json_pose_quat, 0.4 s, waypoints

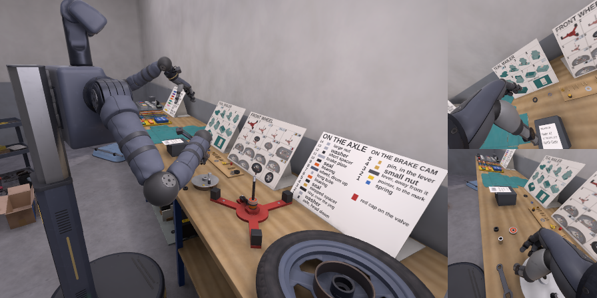R 380 -177 80, -24 35 -91, 82 57 -1, 16, tips 15 25 124, 15 68 126, 6 44 74, -10 40 66, -21 39 59. L 573 148 319, 0 0 -100, -100 0 0, 96, tips 15 12 123, 21 -106 124, 4 -106 125, -13 -107 122, -28 -104 102. Base. Camera -176 -1019 523, 63 70 -34, 75 -66 2
{"right": {"position": [0.380, -0.177, 0.080], "rotation": [0.194, -0.454, -0.864, -0.099], "gripper": 0.016, "thumb": [0.015, 0.025, 0.124], "index": [0.015, 0.068, 0.126], "middle": [0.006, 0.044, 0.074], "ring": [-0.010, 0.040, 0.066], "little": [-0.021, 0.039, 0.059]}, "left": {"position": [0.573, 0.148, 0.319], "rotation": [0.000, -0.707, 0.707, 0.000], "gripper": 0.096, "thumb": [0.015, 0.012, 0.123], "index": [0.021, -0.106, 0.124], "middle": [0.004, -0.106, 0.125], "ring": [-0.013, -0.107, 0.122], "little": [-0.028, -0.104, 0.102]}, "base": [0.000, 0.000, 0.000]}

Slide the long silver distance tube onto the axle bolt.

{"right": {"position": [0.372, -0.085, 0.055], "rotation": [0.200, -0.387, -0.896, -0.088], "gripper": 0.015, "thumb": [0.014, 0.025, 0.124], "index": [0.015, 0.068, 0.125]}}
